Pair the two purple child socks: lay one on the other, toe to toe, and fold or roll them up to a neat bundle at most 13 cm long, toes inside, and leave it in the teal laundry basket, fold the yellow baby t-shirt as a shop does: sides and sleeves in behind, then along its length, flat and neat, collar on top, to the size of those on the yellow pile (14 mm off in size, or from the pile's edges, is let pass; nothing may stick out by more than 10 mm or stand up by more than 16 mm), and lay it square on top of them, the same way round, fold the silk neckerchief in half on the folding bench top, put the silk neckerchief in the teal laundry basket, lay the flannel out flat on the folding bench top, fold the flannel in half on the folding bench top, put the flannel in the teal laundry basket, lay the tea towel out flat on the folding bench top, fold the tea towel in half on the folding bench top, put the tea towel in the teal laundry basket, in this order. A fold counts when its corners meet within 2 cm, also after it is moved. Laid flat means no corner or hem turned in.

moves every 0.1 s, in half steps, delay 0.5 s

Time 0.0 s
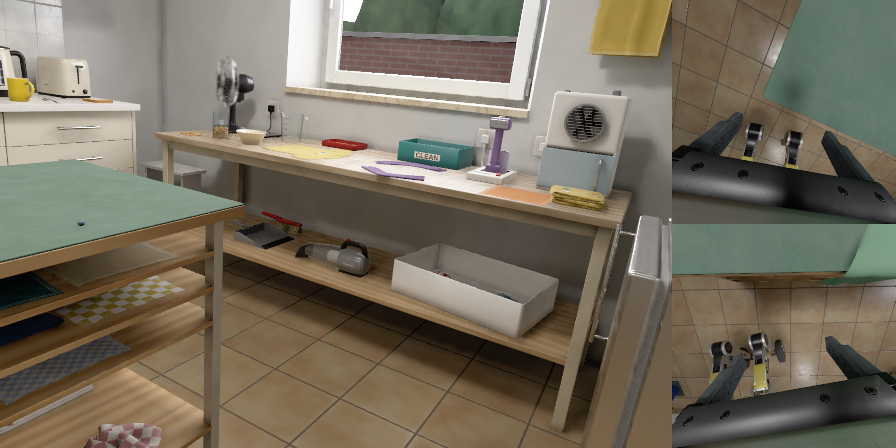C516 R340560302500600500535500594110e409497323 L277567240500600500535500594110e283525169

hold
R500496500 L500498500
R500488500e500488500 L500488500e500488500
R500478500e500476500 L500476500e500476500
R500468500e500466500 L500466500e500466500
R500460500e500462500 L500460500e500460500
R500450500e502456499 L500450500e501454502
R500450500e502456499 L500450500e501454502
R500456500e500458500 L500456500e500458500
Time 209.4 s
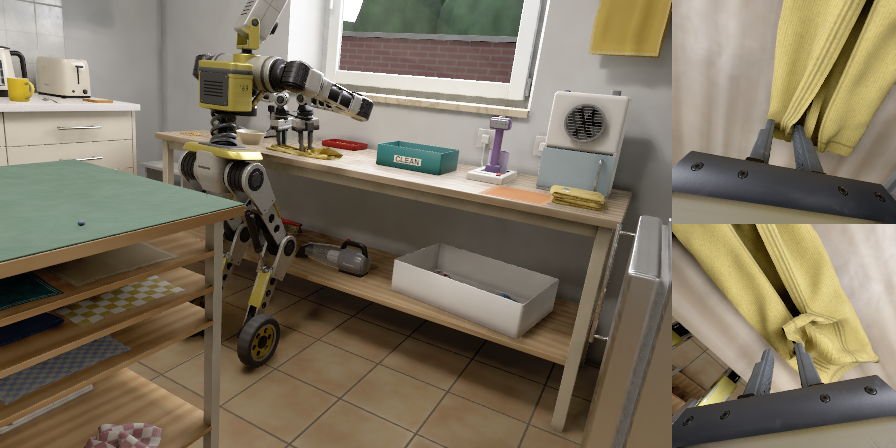C516 R475577795505599509583491555034e527526744 L445582841503600505447506415026e371518840

R510466499497488500500 L500466497e501478504
R513466500498488501511e509472498 L500464497498500501510
R518464503498488501500e512474492 L500464494
R524464503496486501511e509474495 L504460492500500500513
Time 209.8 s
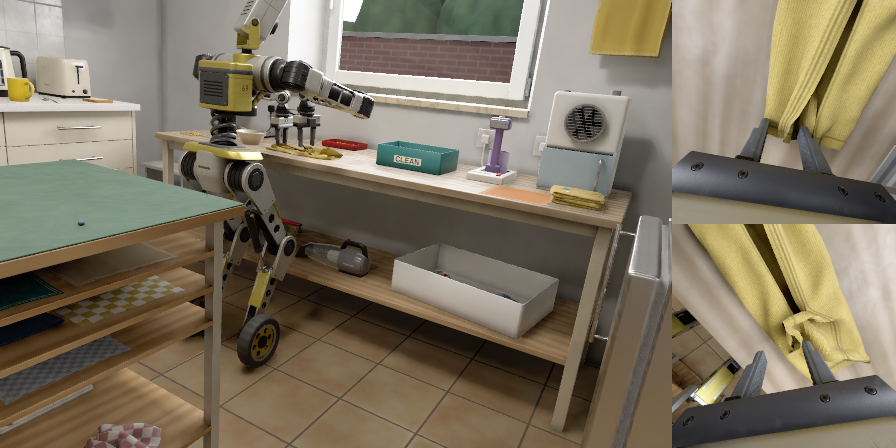C516 R476571795504600507579493561050e528522744 L444580840501600502447502415040e372516841

R529464507496486501500e509480492 L505456488500500500500
R531460508496484501511e509478492 L508452485500500500513
R532462507496484501500 L510450481
R533464508498486501509 L512452480500500500512
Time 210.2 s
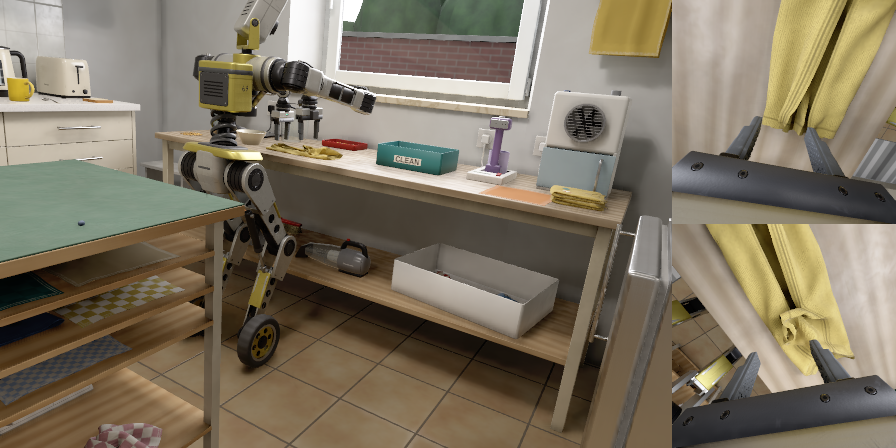C516 R478563795503600505573494568070e530517744 L444572839500600500447500415060e372512841

R533466508498486501500 L512452480
R531468508498486501507e506470495 L510454481500500500508
R528474508497490500500e506470495 L509460482
R522478507497492500500 L507466484498500501504
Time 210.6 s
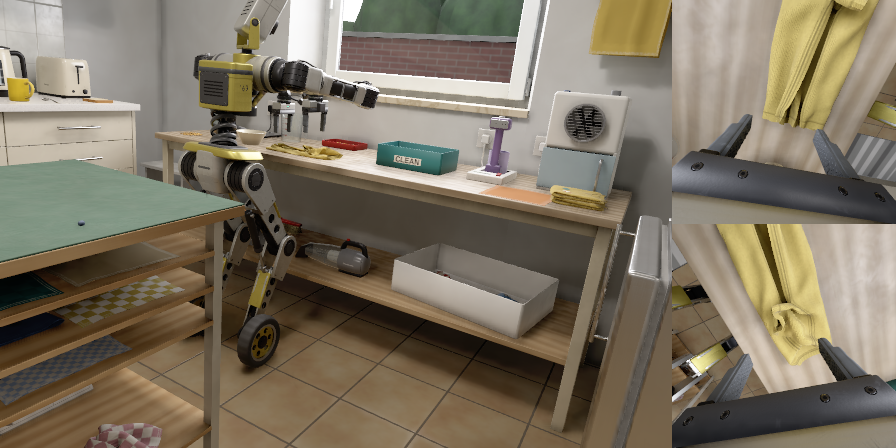C516 R484555796501600502565497576092e532512742 L446562837500600500447500415086e374508842

R515484505498492501500 L507476489
R510492502e503488495 L505486493
R506496500e503490495
Re500494500
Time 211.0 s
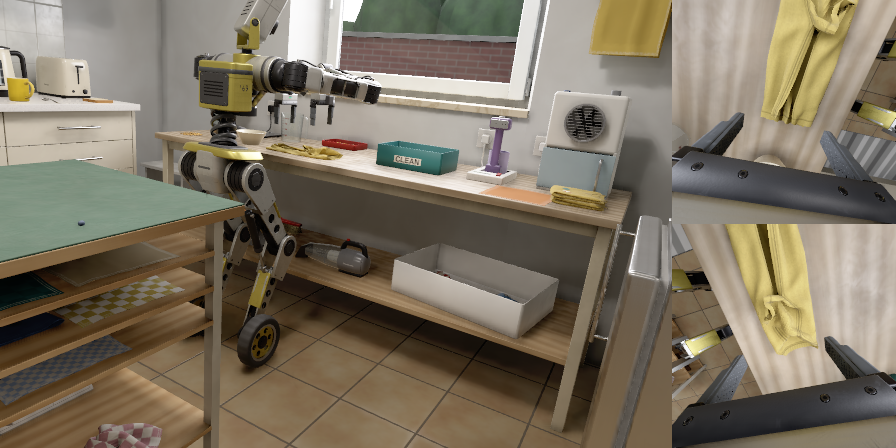C516 R491548798500600501557499582108e533507741 L448552832500600501447500415106e377504842

hold
L500500500
R497502500500500500493 L500500500500500500490
R493508498502504499500 L498508504
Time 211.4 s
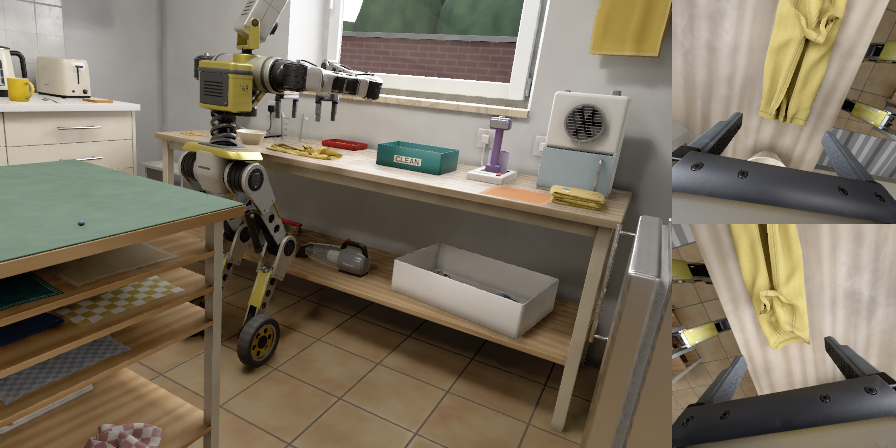C516 R494545799500600500553500585108e534505740 L449547830500600500447500415110e379502842

R487516498502508499487 L496516508500500500487
R483522496502510499500 L496524511
R479526494502512499484 L495528512500500500483
R476532494502514499500 L493530514
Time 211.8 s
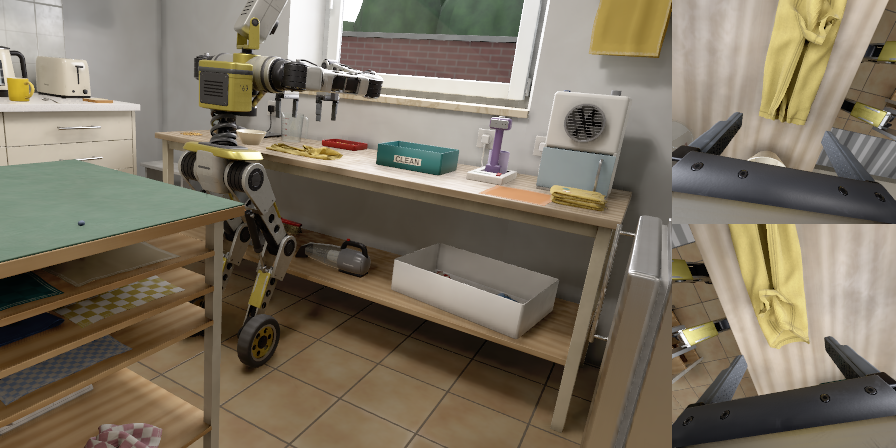C516 R494545799500600500553500585102e534505740 L449547830500600500447500415100e379502842

R474534494503514500485 L495532515500500500484
R474536494503514500500 L495536515
R475538492502516499487 L495538515502500499485
R476538494502514499500 L495538515
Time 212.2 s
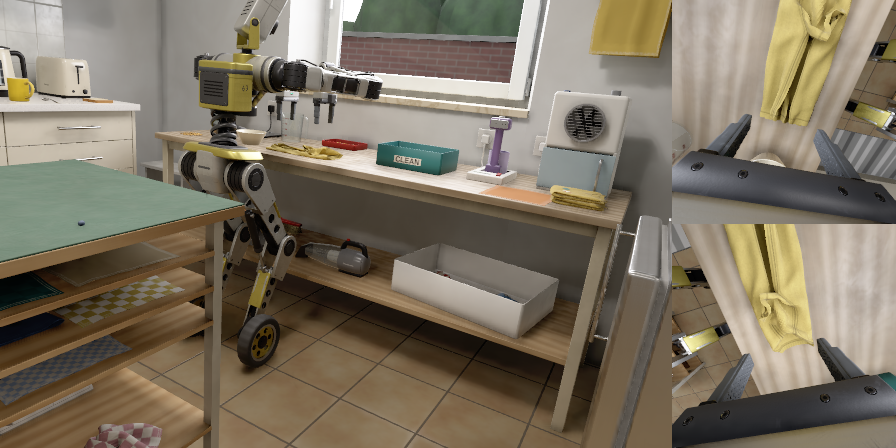C516 R490550798501600501560498580073e533507741 L448553832499600500447500415070e377504842

R478536495503514500490 L493536514500500500490
R479534494503512500500 L495536512
R482534494502512499495 L496534511500500500495
R487532498502510499500 L496532508
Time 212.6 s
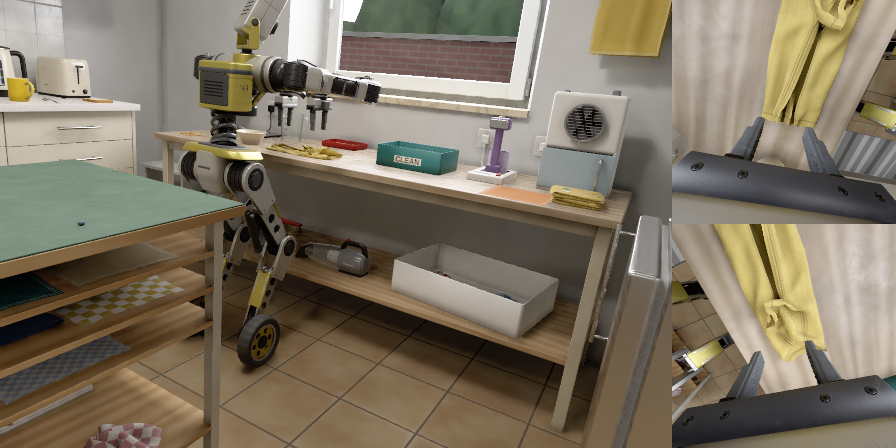C516 R484558796502600503569497572045e532511742 L447561836500600500447500415039e375508842

R490530498500506500500 L497530505
R493528498500504500500 L497528505
R496526498 L497526503
R497524500501502502500 L498526501
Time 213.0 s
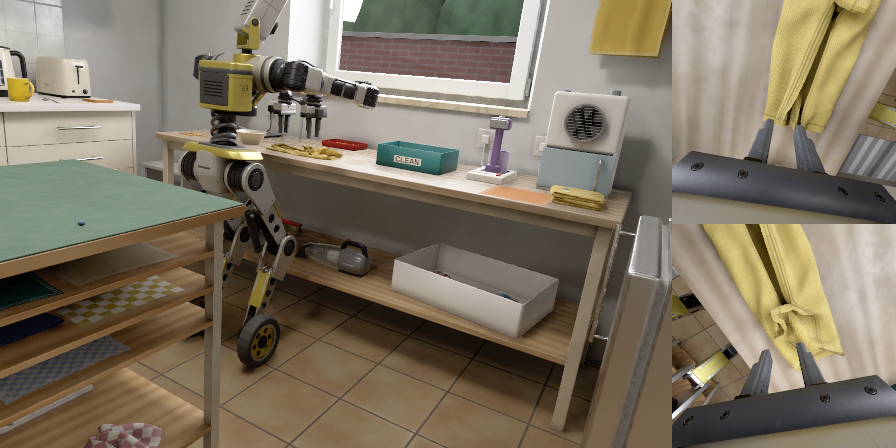C516 R480566795503600504575495566030e531515743 L446568838500600500447500415024e374511842

R498524501501502502500 L498526501500500500497e500502500
R498526501500502500500 L500526500e500502500
R497524500500502500500 L500524500e499508498
R499520498500502500500 L500522500
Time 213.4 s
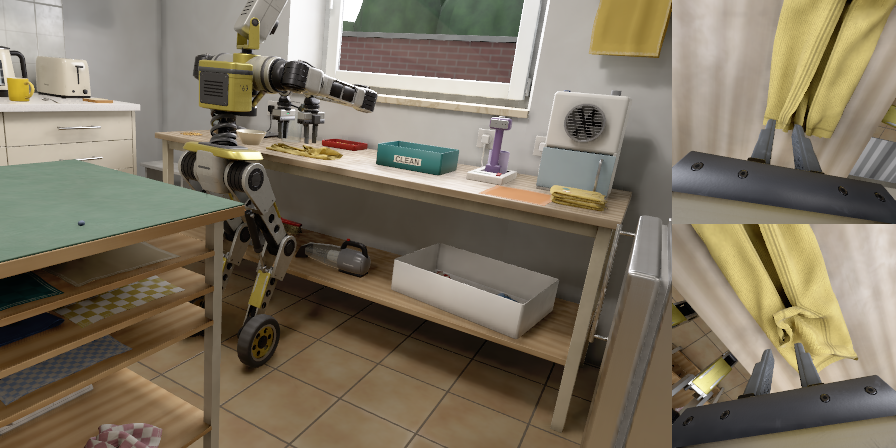C516 R479571795503600504577495564030e530519743 L445574839500600500447500415024e373514841

R500516500500502500500 L498518501
R500512500 L498512501
R498508501 L500508500
L500504500
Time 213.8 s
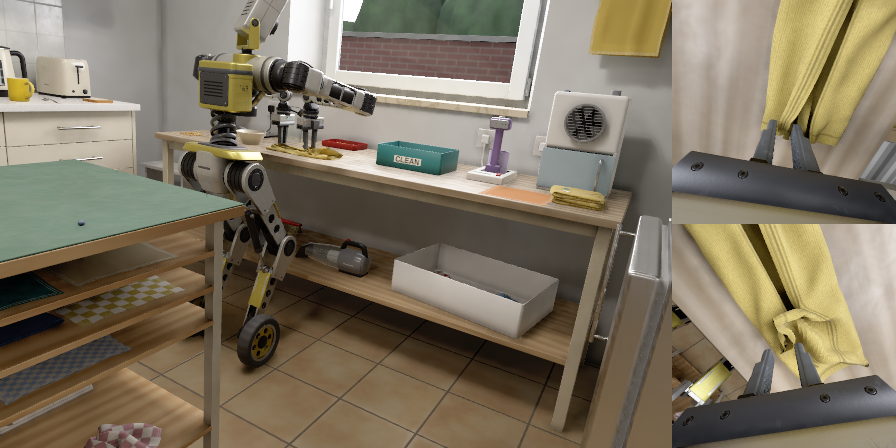C516 R479576795503600505578495562030e530522743 L445579839500600500447500415021e374516841

hold
R500500500
hold
R500500500500500500493 L500500500500500500494
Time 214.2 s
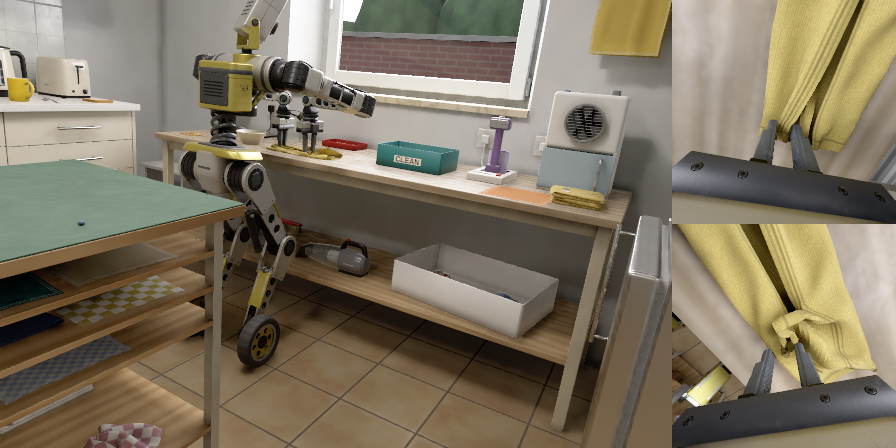C516 R478579795503600504579495562030e529523743 L445582840500600500447500415021e374517841

hold
L500500500500500500492
hold
L500500500500500500509
hold
R500500500500500500494 L501500502500500500494
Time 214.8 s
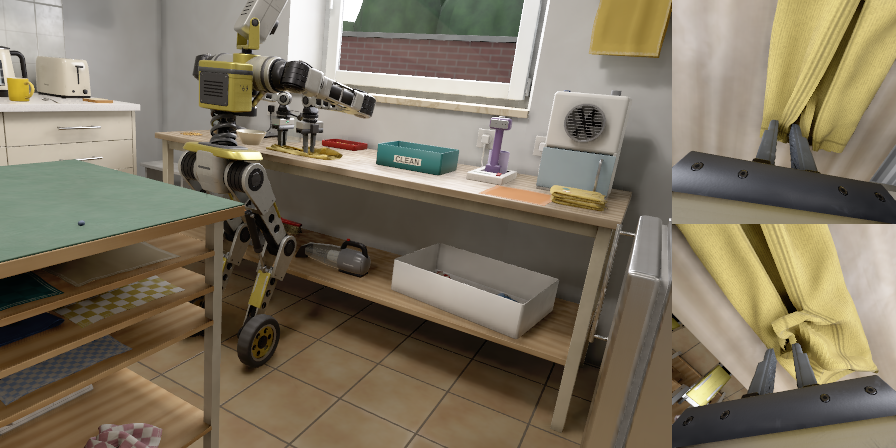C516 R478579795503600505579495562023e529523743 L445582840500600500447500415015e374517841

hold
hold
hold
R500500500500500500493 L500500500500500500497
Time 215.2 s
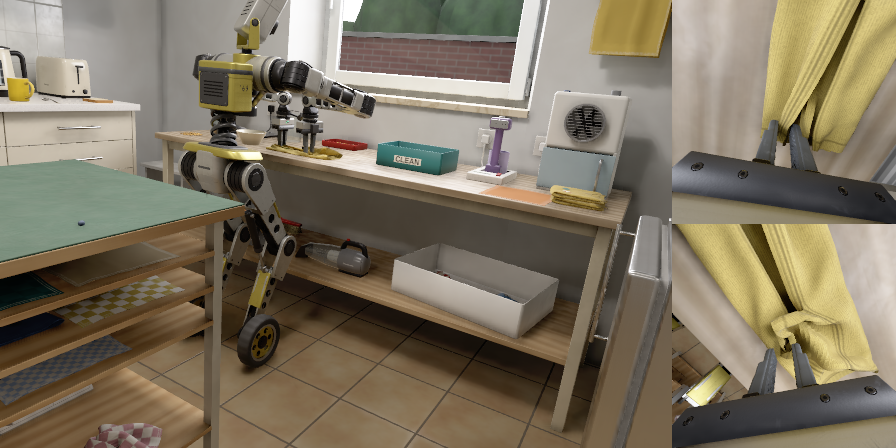C516 R478579795503600505579495562023e529523743 L445582840500600500447500415017e374517841

hold
hold
hold
R500500500500500500497 L500500500500500500497
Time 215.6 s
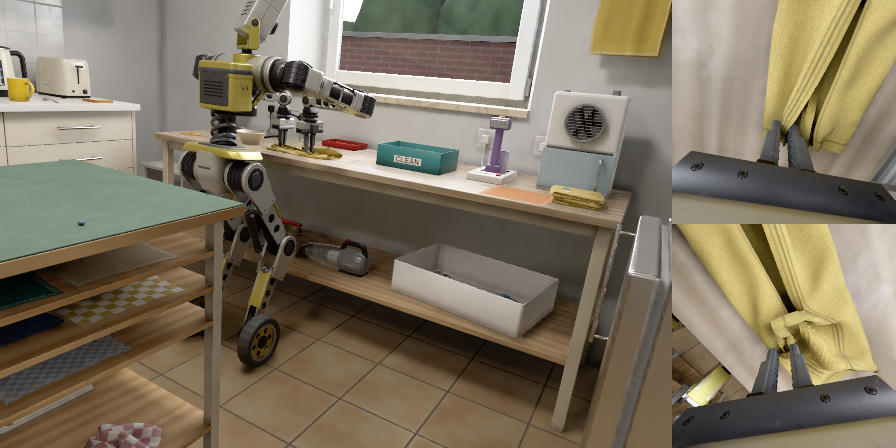C516 R478579795503600505579495562017e529523743 L445582840500600500447500415011e374517841

hold
hold
hold
hold
hold
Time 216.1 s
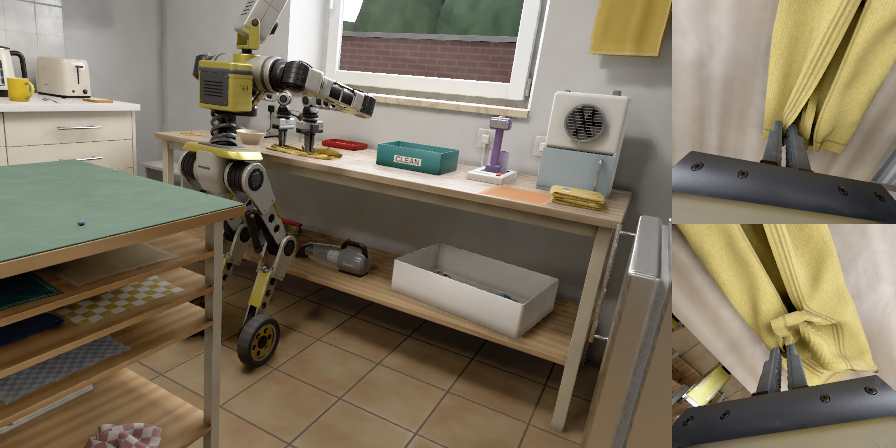C516 R478579795503600505579495562004e529523743 L445582840500600500447500415003e374517841

L500500500
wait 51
R501492502 L501496502
R503484503e503486503 L501492502
R505478506500498500500e504480505 L501488504
R508474506500496500500 L501488504
R509470508500494500500 L502486506
R509468511500494500500 L502484506
R509468513499494498500 L502486506
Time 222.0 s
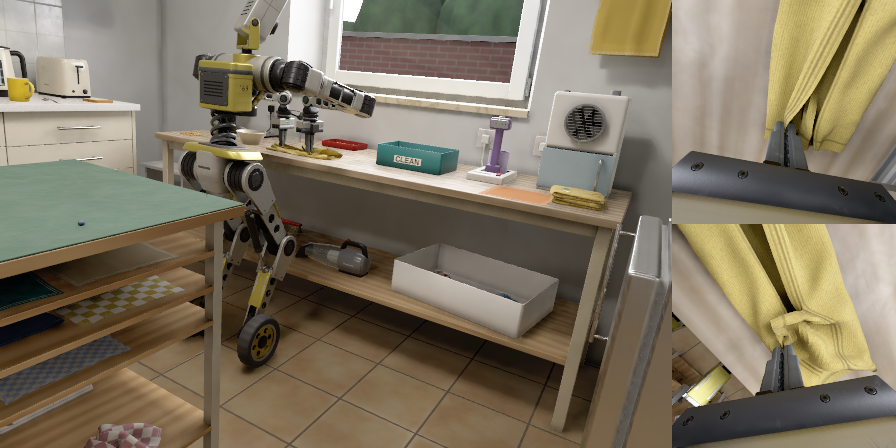C516 R479577795503600505579495562004e529522743 L445581840500600500447500415003e374517841

R510468515499494498500 L504488507
R513468515500492500500 L505486506
R516468518500492500500 L505486506
R519466523498490501500 L505486509
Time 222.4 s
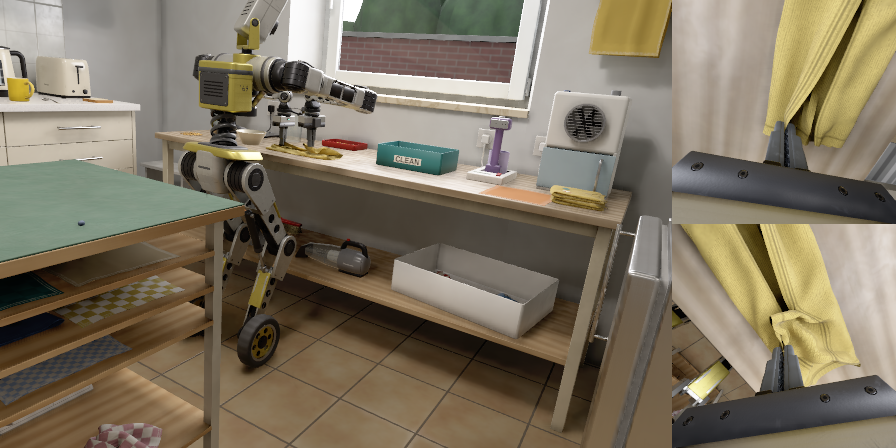C516 R481571797502600505576495565004e530518743 L446578841500600500447500415003e374515841

R520466527498488501500 L505488512
R522466529500488500500 L505488512
R523468530499488498500 L506488510
R524476532499488498500 L508490512
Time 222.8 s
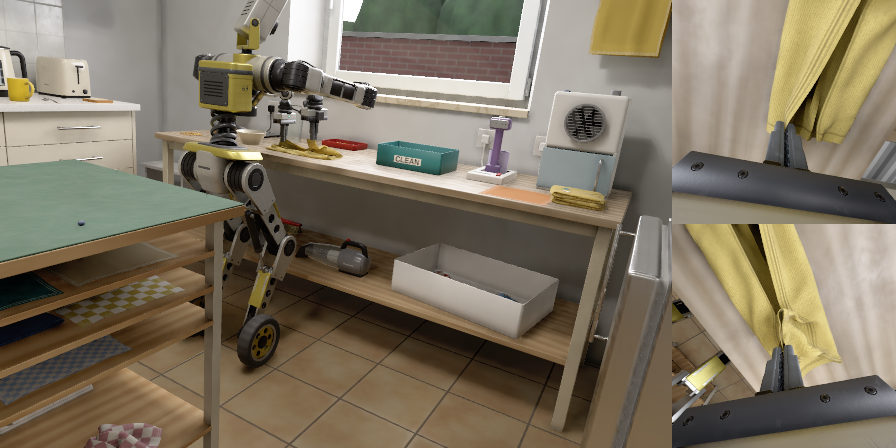C516 R483564801503600504573495569004e530514745 L447575842500600500447500415003e375514841

R524484535500486500500 L508494512
R525490536500486500500 L509496513
R527492538500484500500 L510498518
R531494542499484498500 L511498519
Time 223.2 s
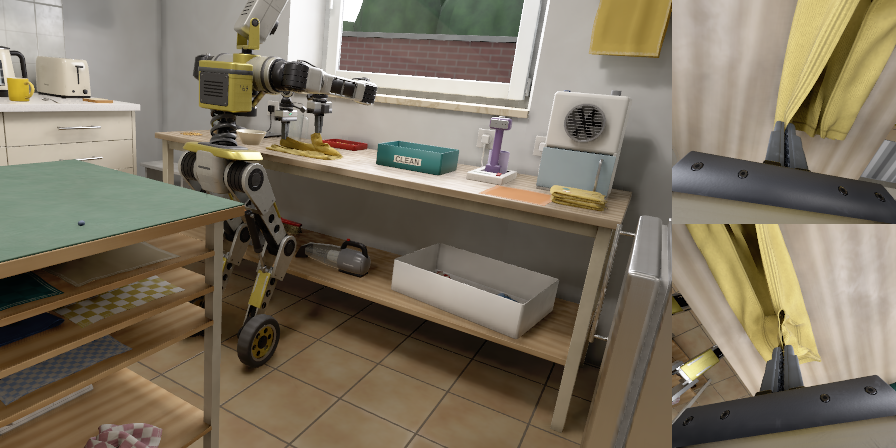C516 R488557807502600503566496575004e529510747 L448573845500600500447500415003e376513841

R533496545499482498500 L512498521
R529498544502482499500 L512498521
R525498539502486499500 L511500519
R520498530502490499500 L509500513
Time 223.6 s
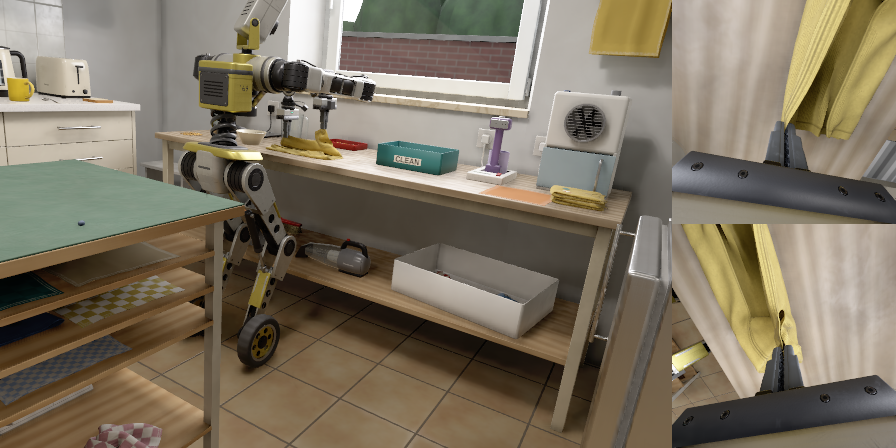C516 R494554814501600503557497582004e528508750 L450572848500600500447500415003e378513841

R514500520500492500500 L506500508
R508500509 L504500505
hold
hold
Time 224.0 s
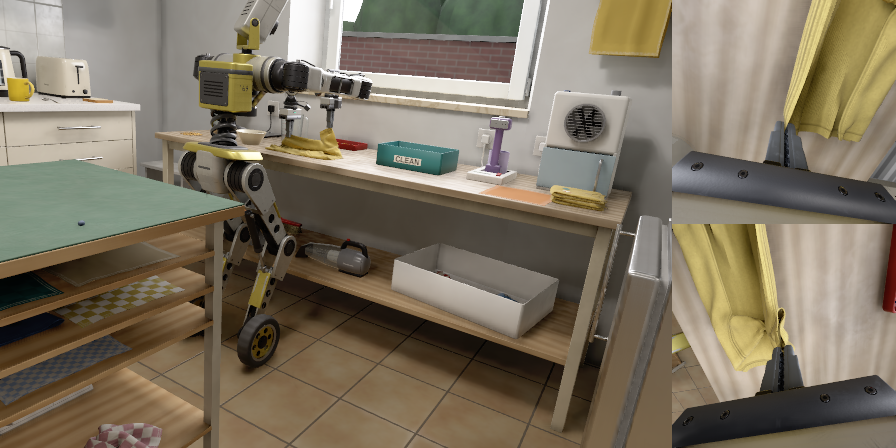C516 R501554824502600503546497589004e524507755 L452571852500600500447500415003e381513841

hold
hold
hold
hold
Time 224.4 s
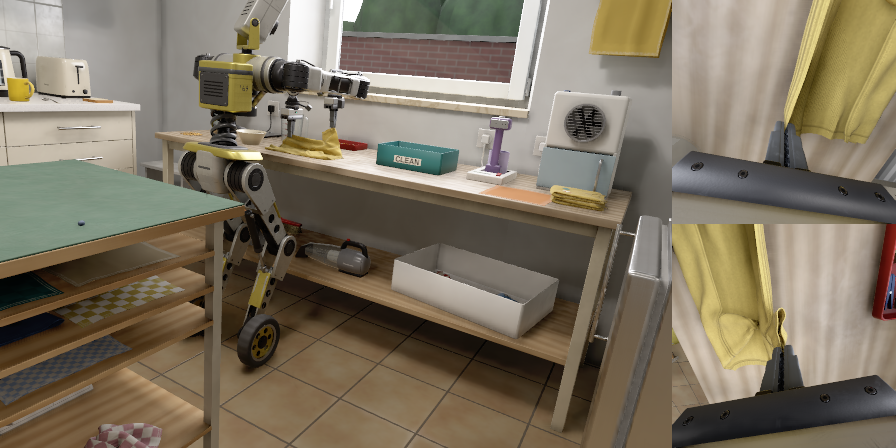C516 R502554826502600503544497590004e523507756 L453571853500600500447500415003e382513841

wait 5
R505504509500496500500 L501502504
R511510517500494500500 L505504509
R517516523502492499500 L508508512498500501500
R520518527502490499500 L509508513
R520520530502490499500 L509510516498500501500
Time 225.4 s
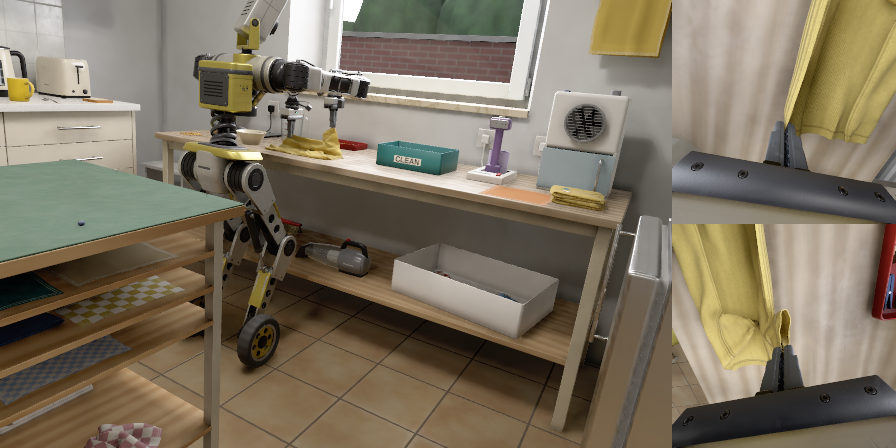C516 R502554826502600503544497590004e523507756 L453572853500600500447500415003e382513841

R520522530502490499500 L510510518497500500500
R519524529502490499500 L510512515497500500500
R519524526502490499500 L509512513498500501500
R516526525500490497500 L508512512498500501500
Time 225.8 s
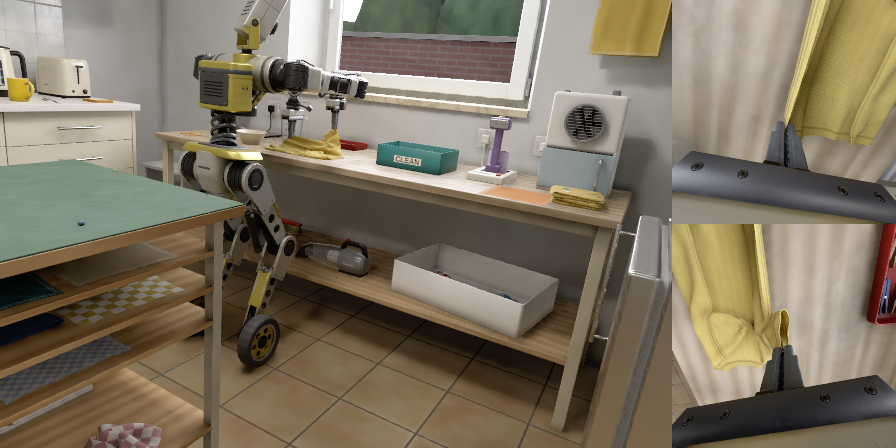C516 R505556831502600504539496592004e521508759 L454573856499600499447499415003e385513841

R515528524503490497500 L506512510498500501500
R512532521505492496500 L506514510497500503500
R514534520505492496500 L506516510
R513534518503492497500 L506516510498500501500
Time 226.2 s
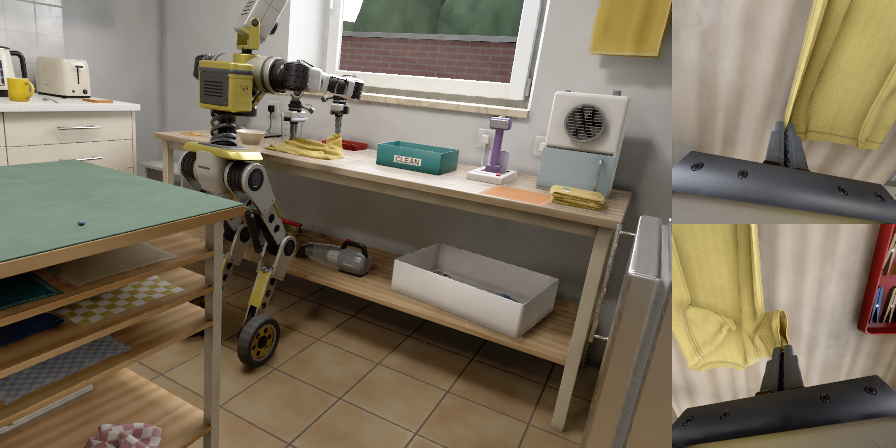C516 R509561837502600504532495595004e516509763 L456575859499600497447497415003e388514840

R511528517503492497500 L505514509498500501500
R508522512503494497500 L504510507
R504516507 L504506505
R503508503502498499500
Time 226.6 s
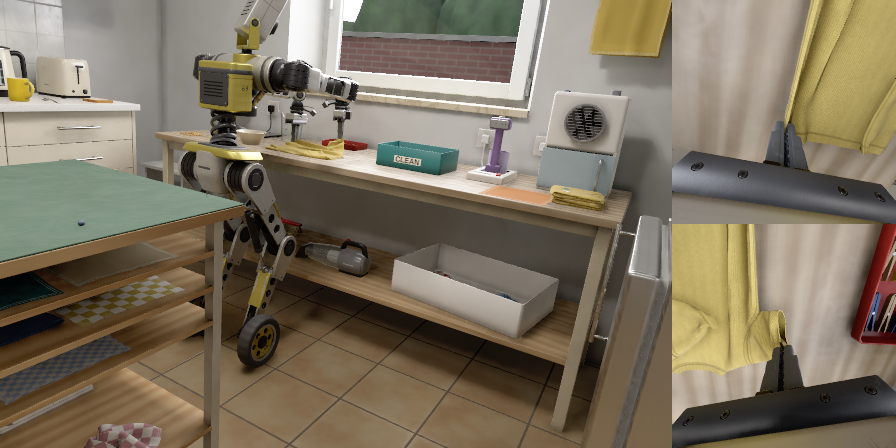C516 R513568842504600507525493597004e512512766 L458578861497600495447494415003e392516838

hold
hold
hold
hold
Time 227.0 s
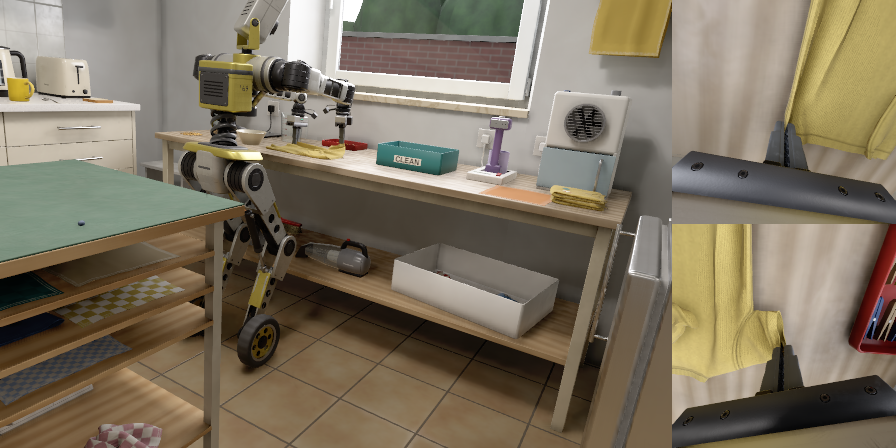C516 R514573844505600508521491597004e509514768 L459581863496600494447493415003e395517837

hold
R497490497500502500500e506490500 L499496498
R495482494500504500500e512484495 L497492497
R492474491498506501500 L496488495503500497500
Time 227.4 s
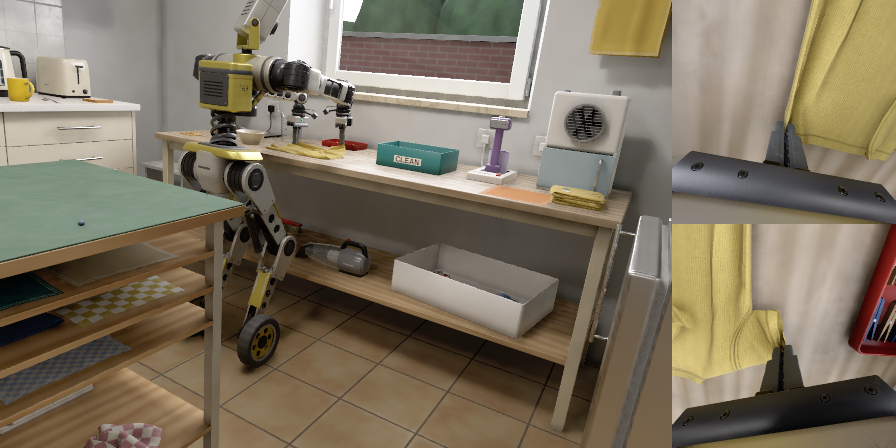C516 R514574844505599509520490597004e509514767 L459581863496600495447494415003e395517837

R488472486498506501500 L496488495
R487468485498506501500 L495486494503500497500
R487468482500508503500 L495486494505500496500
R486470480500510503500 L494486492505500496500
R486474478498510501500 L492488494506500498500e480486507
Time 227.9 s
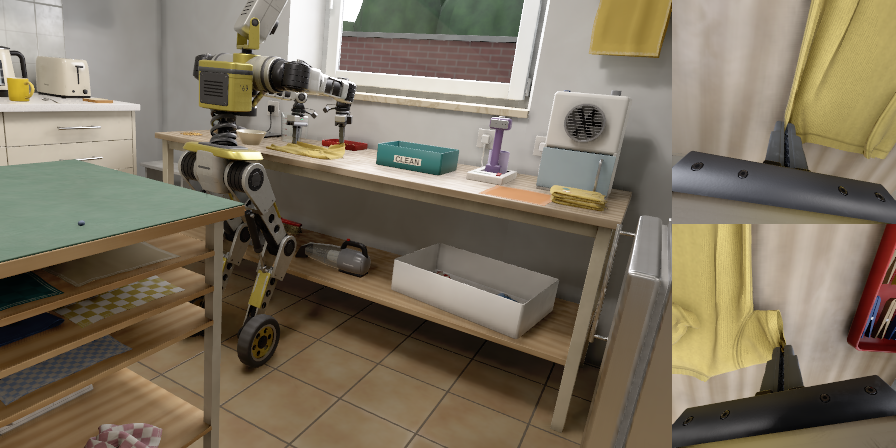C516 R513570843505600508523491597004e511512767 L458579862497600495447495415003e394516838

R485478479500510500500 L494490492506500498500
R485482476501510502500 L492492491505500496500
R482484473503512500500 L492492488505500496500
R480486470503514500500 L490490488506500498500
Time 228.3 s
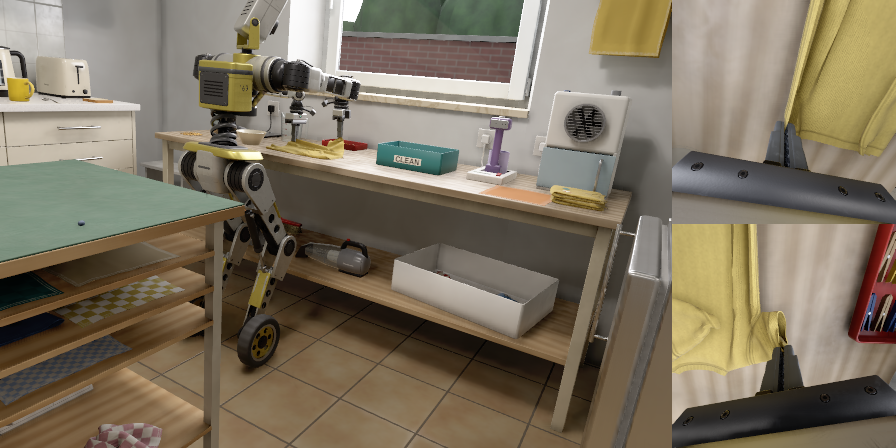C516 R510564839505600508529491595004e516509763 L457576861500600498447498415003e389515839

R480486470503514500500 L490492485506500498500
R481488469504514499500 L488494486505500496500
R480492467504514499500 L490496485505500496500
R479496466504516499500 L490498485506500495500
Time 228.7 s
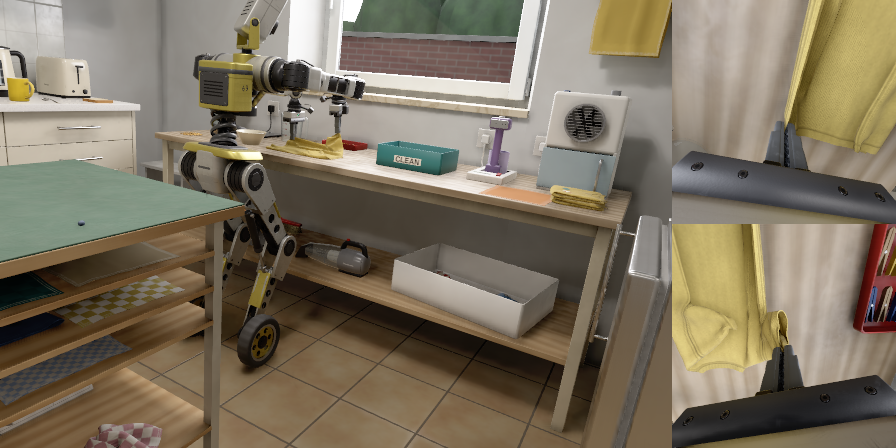C516 R507559834505600508536490593004e520508759 L456574859502600503447503415003e385513841

R477500464506516500500e519498476 L490500485507500496500
R477504464506516500500 L490502485507500496500
R476508463506516500500 L490504485507500496500
R473512462506516500500 L490504485507500496500
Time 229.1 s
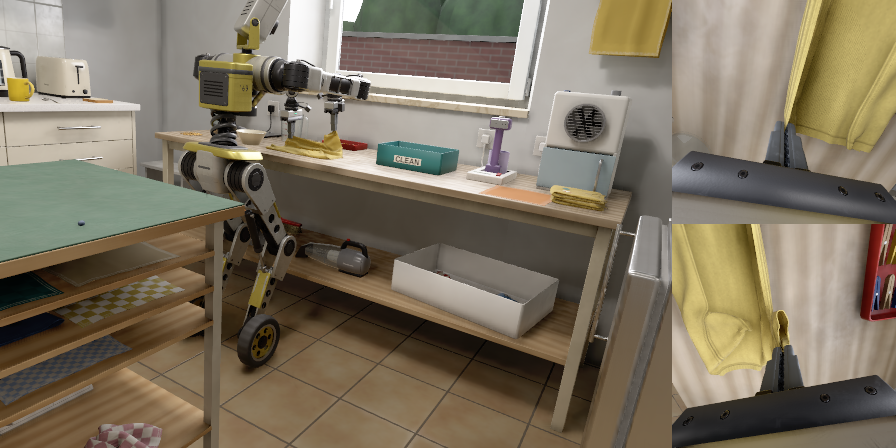C516 R503557827507599511546487588004e525508754 L453573856505600507447508416003e380512841

R475512464507516499500 L490506485509500495500
R477514464507516499500 L490506485508500494500
R479516466507516499500 L491508487506500495500
R480518470507514499500 L492508488507500496500
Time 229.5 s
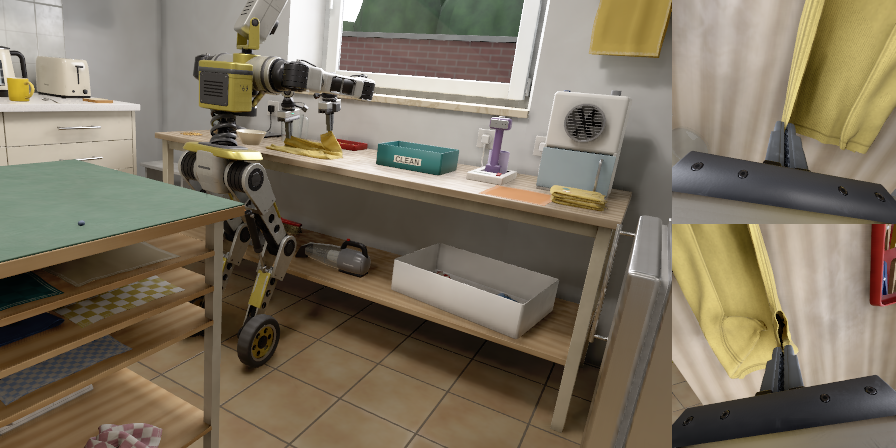C516 R498557819509599515556483581004e528509749 L451573853508599512447515416003e375513841

R482522473507514499500 L492508488509500495500
R484524475507512496500 L491508489509500495500
R484530475506512495500 L492512491509500495500
R483534477508512494500 L494514490506500495500
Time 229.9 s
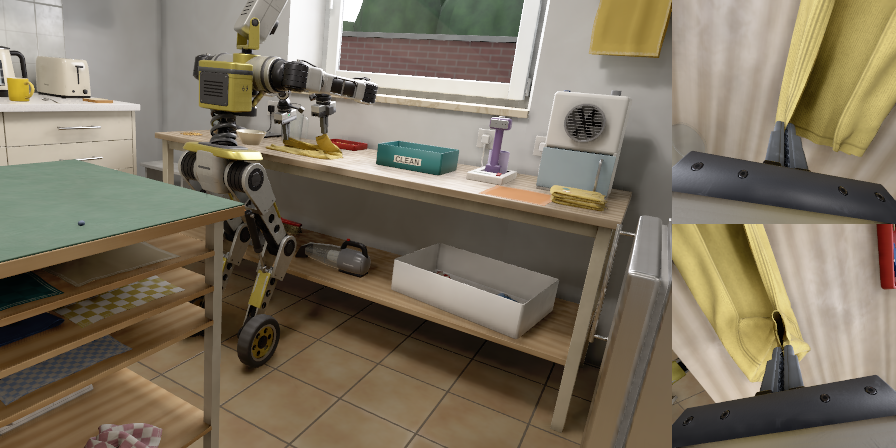C516 R492561811512597520566477571004e531512745 L449575849512597519448522417003e371514841

R485536479508512494500 L495514491506500495500
R486536478508510494500 L494514492509500495500
R489534481506510495500 L494512492507500496500
R490530485505508496500 L496510493505500496500
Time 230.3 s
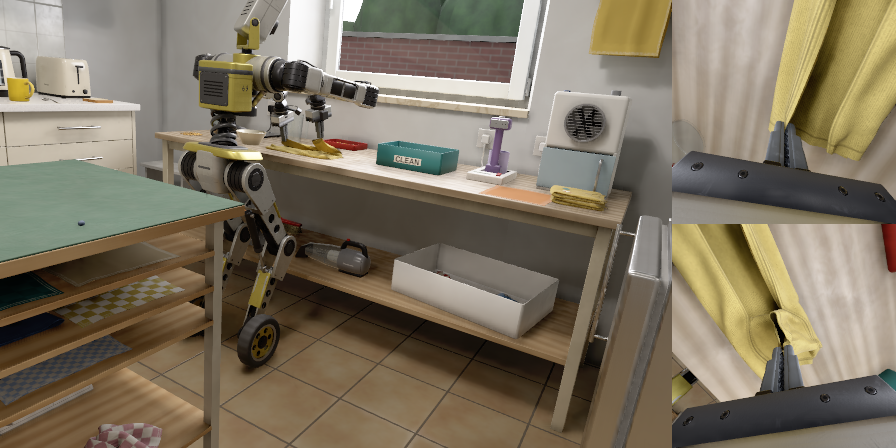C516 R489566806516596523571473564004e531515743 L447576847515596525449529419003e368515841

R492522491505506496500 L499508496503500497500
R496514493 L499506498503500497500
R497506497502502499500
hold
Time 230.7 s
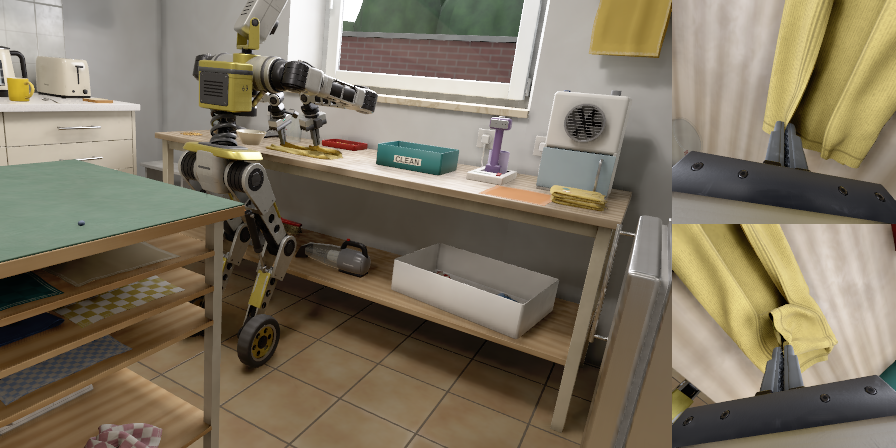C516 R486573801522594527575466557004e530520742 L446579845518594530450535421003e365517840

hold
hold
R500504500 L500502503
R500506500 L501504504
